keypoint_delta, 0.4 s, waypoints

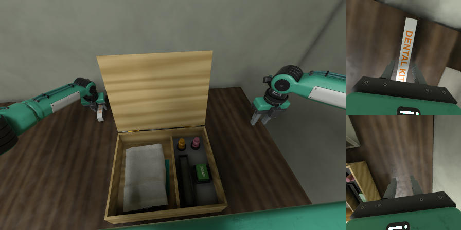R 355 503 405, 0 100 0, 99 0 11, 38. L -418 653 620, -7 96 25, 97 1 23, 49. Base. Head -6 49. Camera 686, 0 75 66, 100 0 0

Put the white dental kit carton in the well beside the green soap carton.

R500500500500500500500500500 L500500499495500501507500504 B500500500
